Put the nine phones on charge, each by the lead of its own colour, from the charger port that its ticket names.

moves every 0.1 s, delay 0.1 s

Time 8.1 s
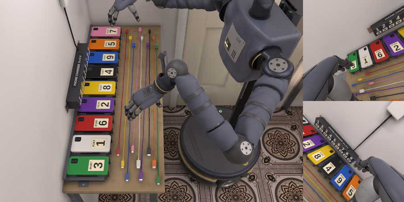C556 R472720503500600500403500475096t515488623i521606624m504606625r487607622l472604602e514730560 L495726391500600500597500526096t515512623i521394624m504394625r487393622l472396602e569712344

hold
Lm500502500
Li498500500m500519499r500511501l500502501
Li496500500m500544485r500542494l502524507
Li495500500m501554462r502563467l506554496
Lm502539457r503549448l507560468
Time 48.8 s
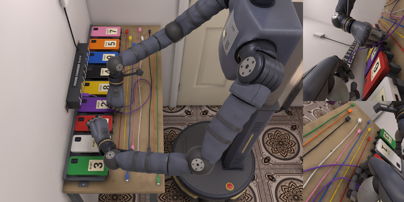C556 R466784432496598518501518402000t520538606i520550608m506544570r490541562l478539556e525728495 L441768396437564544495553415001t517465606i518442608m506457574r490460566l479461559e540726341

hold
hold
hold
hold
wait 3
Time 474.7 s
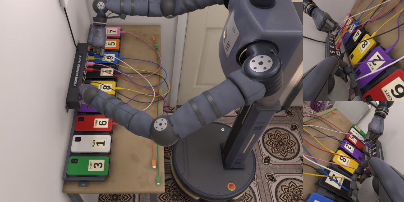C556 R443757488492600496493496400000t518540607i520553608m507545563r490543555l478542550e522716524 L435760421465593499502500400000t517459607i519447608m506454562r490457555l478458550e511696352

L497499500501501500500
hold
hold
L495498499
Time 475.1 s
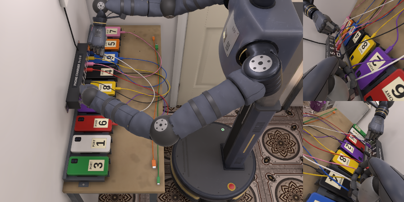C556 R443757488492600496493496400000t518540607i520553608m507545563r490543555l478542550e522716524 L435760421465594501500501400000t517459607i519447608m506454562r490457555l478458550e512697352

L494498499500500500500
L492498499
L490498499
L490498500
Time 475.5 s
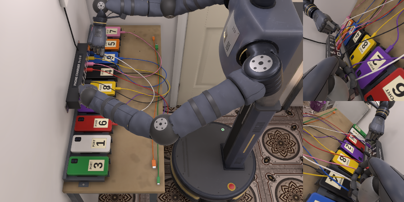C556 R443757488492600496493496400000t518540607i520553608m507545563r490543555l478542550e522716524 L434760420465594501500501400000t517459607i519447608m506454562r490457555l478458550e511697353

L490498500
L489498499
L488499499
L488499498
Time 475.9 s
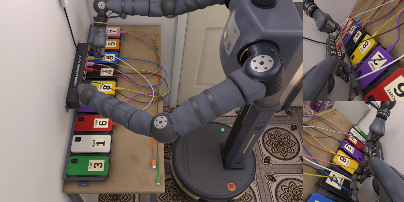C556 R444756488492600496493496400000t518540607i520553608m507545563r490543555l478542550e522716524 L434760421465594501499501400000t518459607i519447608m506454562r490457555l478458550e511697354

L488499498
hold
hold
L492499498t503480486i504517487m500501501r500501501l500501501
L496499498t502489493i502509494m500499503r500501502l501502504
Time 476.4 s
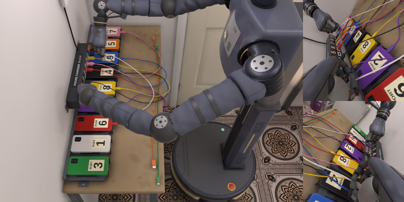C556 R444756488492600496493496400000t518540607i520553608m507545563r490543555l478542550e522716524 L434760421465594501499501400000t518459607i519447608m506454562r490457555l478458551e511697355

L499499498t500501498i500499499m500503507r500503506l501502506
R499501499 L502499498t500505500i499495500m500502509r500502509
R503499494499500500500 L504498499t500506500i499494501m500501507
R508498486498500500500 L505497499m500499505r500500504l500500502e501494494
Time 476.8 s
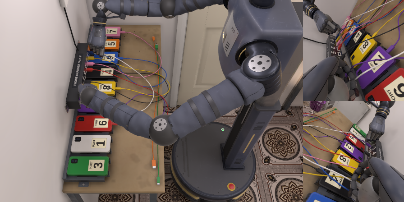C556 R443757488492600496493496400000t518540607i520553608m507545563r490543555l478542550e522717524 L435759421465594501500501400000t517462606i519444607m506457571r490460563l479460556e511697352

R514497475496501500500 L509492499t500502500i500499500m500500502r500500502
R519496466495502501500 L513487499m500500501l500500502
R522496461494502501500 L522485499501501500500t500499500
R523496458493502500500 L528485496502501501500i500501500
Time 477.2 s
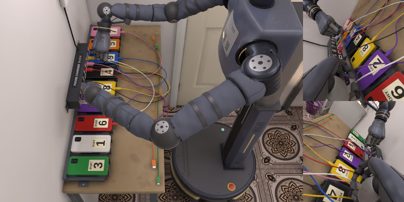C556 R449756476491599490491490401000t518540607i520553608m507545563r490543555l478542550e526722523 L439755420464593501500501400001t517465606i518441608m506457574r490460566l478460559e512694348

R523496457493502500500 L531489490505502503500l501501501
R523496458493503501500 L531494484508504505500
R523496458493503500500 L528498478512505507500
R523496458493502500500 L524499475514506508500
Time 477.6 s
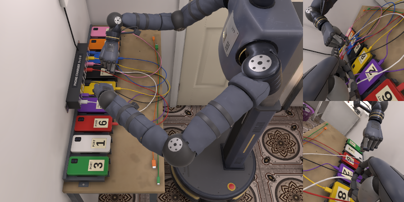C556 R459754457490598480487479403000t518540607i520553608m507545563r490543555l478542550e533731518 L452751416459591511495510401000t517464606i518442608m506457574r490460566l479461560e521693334

R523497458494502501500 L522500474514507508500
R523497459494502501500e514512488 L522501474513507508500
R523496458493502500500e511509492 L522501474514506509500
R523496459493502500500e508506496 L522500474514506509500
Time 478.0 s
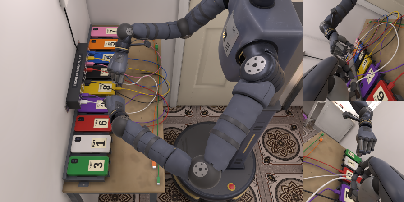C556 R469752438488595472485470406000t518540607i520553608m507545563r490543555l478542550e540737512 L462751405450580533483529406000t517464606i518442608m506457574r490460566l479461560e539701321

R522496460493502500500e506504498 L521501475513507508500
R520496464494502501500e503501500 L519501477512506508500
R515498473495501501500e502502499 L514501484509504506500
R510499483497501500500 L508501490506503504500
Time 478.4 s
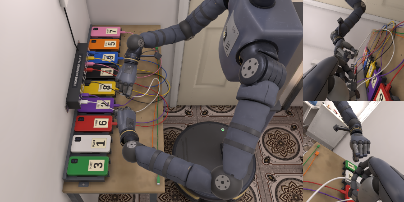C556 R478750421487592463482462409000t518540607i520553608m507545563r490543555l478542550e542739511 L471750395445566552471543415000t517464606i518442608m506457574r490460566l479461560e554707316

R505500491 L504500496
R501500498499500500500 L501500499
L500500500500500500500
hold
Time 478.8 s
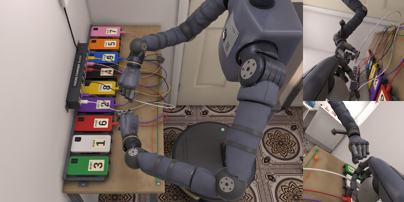C556 R480750417487591461481459411000t518540607i520553608m507545563r490543555l478542550e543740510 L472750393444562555468546417000t517464606i518442608m506457574r490460566l479461560e557709316

hold
hold
hold
hold
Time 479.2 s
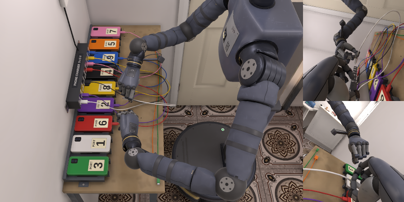C556 R480750417487591461482459411000t518540607i520553608m507545563r490543555l478542550e543740510 L472750393444562555468546417000t517464606i518442608m506457574r490460566l479461560e557709316

hold
B501500502
B502500505
B504500508
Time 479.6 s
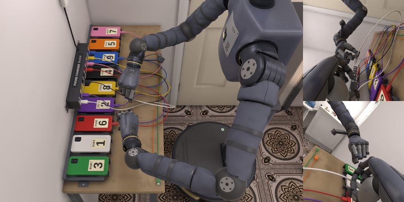C556 R480750417487591461482459411000t518540607i520553608m507545563r490543555l478542550e543740510 L472750393444562555468546417000t517464606i518442608m506457574r490460566l479461560e557709316

B505500510
B505500511
B506500513
B507500515
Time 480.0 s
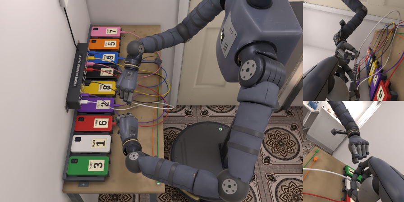C556 R479750413488591461485459410000t518540607i520553608m507545563r490543555l478542550e539740508 L472750389443562553471546416000t517464606i518442608m506457574r490460566l479461560e559709315

B507500516
B507500516
B508500516
B508500516
